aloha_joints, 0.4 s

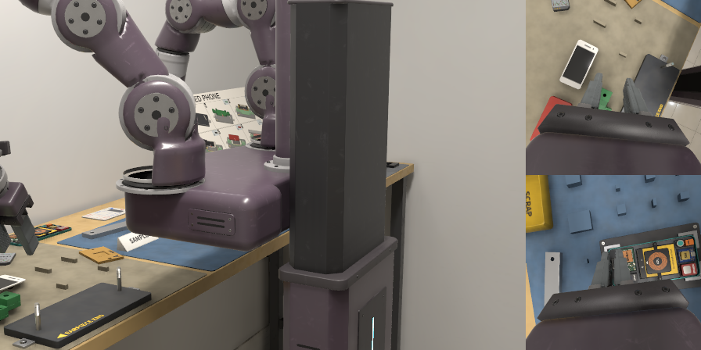R joints 0 10 70 89 -73 35 -21, 337 -310 44, 0 -55 -84, -100 0 0, 11. L joints 34 34 8 133 67 35 7, 328 225 110, 16 -53 -83, -96 -27 0, 39. Torso joints 717. Base. Camera -573 1039 455, 47 -86 -20, -88 -48 0
[0.585, 0.599, 0.132, 2.330, 1.163, 0.612, 0.123, 0.41, -0.003, 0.169, 1.220, 1.552, -1.270, 0.611, -0.360, 0.12, 0.717, 0.000, 0.000, 0.000]

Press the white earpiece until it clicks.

[0.585, 0.599, 0.132, 2.330, 1.163, 0.612, 0.123, 0.41, -0.004, 0.179, 1.223, 1.542, -1.273, 0.611, -0.357, 0.00, 0.717, 0.000, 0.000, 0.000]
